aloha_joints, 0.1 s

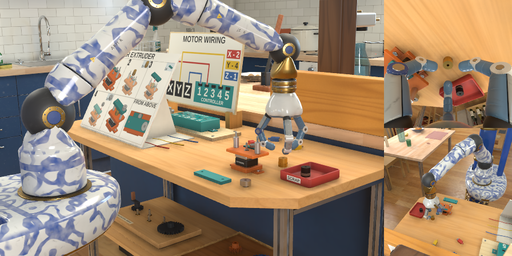R joints 20 43 -19 76 14 64 35, 529 -292 41, -1 0 -100, 24 -97 0, 43, tips 0 -29 133, 26 15 133, -26 15 133. Torso joints 478. Base. Camera -508 -945 375, 72 66 -22, 67 -74 -3
[0.349, 0.742, -0.337, 1.329, 0.244, 1.115, 0.619, 0.30, 0.000, -0.029, 0.133, 0.026, 0.015, 0.133, -0.026, 0.015, 0.133, 0.478, 0.000, 0.000, 0.000]

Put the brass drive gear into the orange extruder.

[0.348, 0.747, -0.336, 1.332, 0.245, 1.107, 0.618, 0.25, 0.000, -0.024, 0.133, 0.022, 0.013, 0.133, -0.022, 0.013, 0.133, 0.478, 0.000, 0.000, 0.000]
